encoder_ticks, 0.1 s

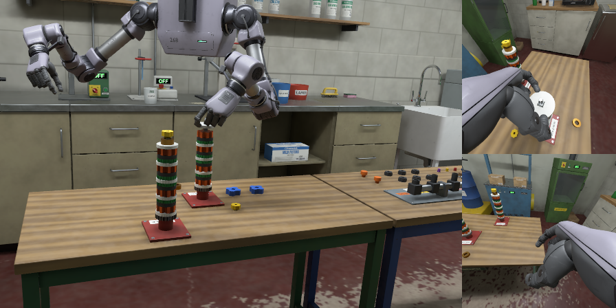R joints 13 45 115 73 -82 16, 483 -317 323, -18 42 -89, 95 31 -5, 40, tips 15 9 124, 24 84 126, 5 43 74, -11 40 66, -27 38 59. L joints 9 20 121 47 -96 20, 454 230 253, -25 -43 -87, -96 21 18, 31, tips 16 -15 111, 24 -77 111, 5 -45 64, -12 -42 56, -28 -40 51. Torso joints 622. Base. Camera 1703 708 493, -93 -29 -24, -31 95 6
2199,2559,3360,2874,1110,2232,40,15,9,124,24,84,126,5,43,74,-11,40,66,-27,38,59,2145,2270,3420,2577,953,2281,31,16,-15,111,24,-77,111,5,-45,64,-12,-42,56,-28,-40,51,622,0,0,2048

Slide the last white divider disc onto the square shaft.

2199,2558,3360,2873,1109,2231,39,15,9,124,23,84,125,5,43,73,-11,40,66,-27,38,59,2133,2262,3404,2565,973,2260,16,17,-22,110,23,-72,110,5,-45,64,-12,-42,56,-27,-40,51,622,0,0,2048
